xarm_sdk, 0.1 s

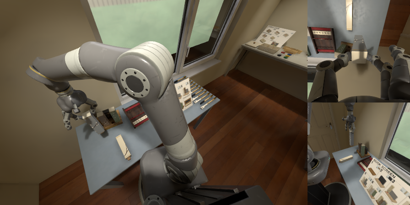R 414 431 377, 0 2 -100, -36 93 2, 35, tips 0 -31 175, 30 95 176, 0 28 177, -30 94 176. Base. Camera 13 138 873, 61 -16 -78, -25 -97 0
arm.set_servo_cartesian([413.6, 430.6, 377.4, 179.0, 0.3, -159.0])
arm.set_gripper_position(196)
arm.move_thumb(0.0, -30.8, 175.3)
arm.move_index(30.3, 94.5, 176.1)
arm.move_middle(0.0, 27.6, 177.4)
arm.move_ring(-30.3, 94.4, 176.3)
base.move(0.0, 0.0, 0.0)

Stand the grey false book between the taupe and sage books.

arm.set_servo_cartesian([458.7, 404.8, 414.3, 179.2, 1.4, -162.5])
arm.set_gripper_position(113)
arm.move_thumb(0.0, -10.0, 168.3)
arm.move_index(30.3, 94.6, 176.0)
arm.move_middle(0.0, -2.9, 165.4)
arm.move_ring(-30.3, 94.5, 176.2)
